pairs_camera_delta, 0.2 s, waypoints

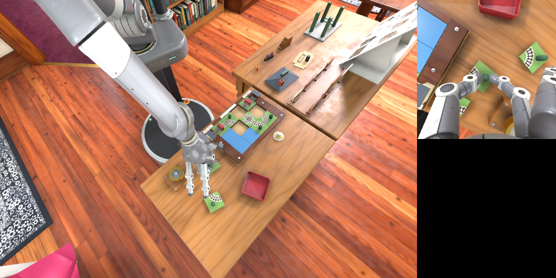R 3 102 753, 35 57 74, -30 82 -49, 11, tips 0 -19 176, 30 121 161, 0 15 178, -30 124 157. Base. Camera 753, -9 -45 -89

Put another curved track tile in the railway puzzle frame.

position x=+0 y=-5 z=-7 rotation rx=+0.0 ry=+0.4 rz=+0.7 grip=-11 thumb thumb_x=+0 thumb_y=+11 thumb_z=-5 index index_x=+0 index_y=-7 index_z=+6 middle middle_x=+0 middle_y=-18 middle_z=-8 ring ring_x=+0 ring_y=-6 ring_z=+5 | base forward=+0 left=+0 turn_left=+0.0
